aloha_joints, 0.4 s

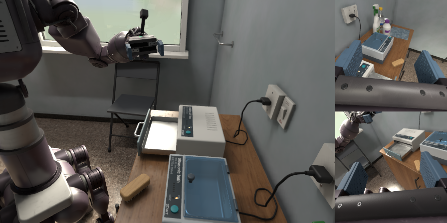R joints 28 34 -20 118 -68 60 -41, 468 -52 344, -12 99 -7, 98 11 -16, 94. L joints -36 31 43 143 -74 40 -47, 317 415 349, 90 -43 -6, -43 -90 -7, 94. Torso joints 280. Camera 858 52 500, -66 56 -51, 64 77 2
[-0.637, 0.545, 0.746, 2.496, -1.295, 0.704, -0.820, 1.00, 0.494, 0.588, -0.346, 2.053, -1.193, 1.050, -0.708, 1.00, 0.280]

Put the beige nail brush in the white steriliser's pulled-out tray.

[-0.625, 0.556, 0.704, 2.476, -1.365, 0.721, -0.769, 1.00, 0.482, 0.610, -0.396, 2.000, -1.149, 1.030, -0.758, 1.00, 0.322]
